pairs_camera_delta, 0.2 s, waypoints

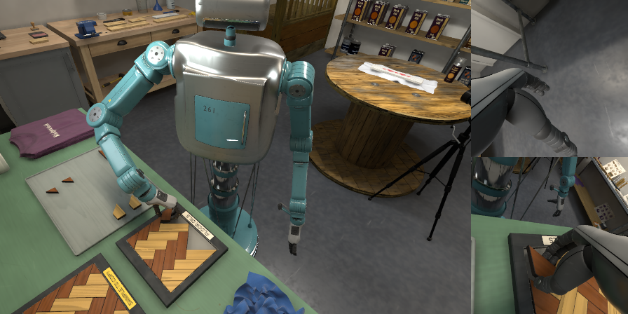R -262 219 990, -16 74 66, 99 10 13, 32, tips 15 23 125, 24 69 125, 6 70 125. L 283 398 1249, 25 51 82, 22 -86 47, 96, tips 15 12 123, 21 -106 124, 4 -106 125. Base. Camera 1680, 7 -75 -66

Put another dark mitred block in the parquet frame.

R: position x=+1 y=+7 z=+5 rotation rx=-0.3 ry=-3.9 rz=+5.1 grip=-15 thumb thumb_x=+1 thumb_y=+6 thumb_z=-1 index index_x=+0 index_y=-3 index_z=-1 middle middle_x=+0 middle_y=-2 middle_z=-1 | L: position x=+0 y=+0 z=+0 | base forward=+0 left=+0 turn_left=+0.0
